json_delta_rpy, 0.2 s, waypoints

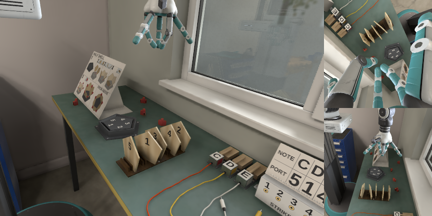R 477 -260 416, 0 0 -100, 0 100 0, 13, tips 0 -15 147, 113 -37 129, 8 12 147, -8 12 147, -113 -37 129. Base. Camera 45 -813 486, 59 70 -40, 78 -62 7

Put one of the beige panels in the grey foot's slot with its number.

{"arm": {"position": {"x": -0.3, "y": -0.1, "z": 0.1}, "rotation": {"roll": 0.0, "pitch": -0.1, "yaw": 0.0}, "grip": 0.09, "index": {"index_x": -0.3, "index_y": -0.5, "index_z": 0.0}, "middle": {"middle_x": 0.1, "middle_y": 0.4, "middle_z": 0.2}, "ring": {"ring_x": -0.1, "ring_y": 0.3, "ring_z": 0.2}, "little": {"little_x": 0.3, "little_y": -0.5, "little_z": 0.0}}, "base": {"forward": 8.3, "left": 14.1, "turn_left": -0.8}}
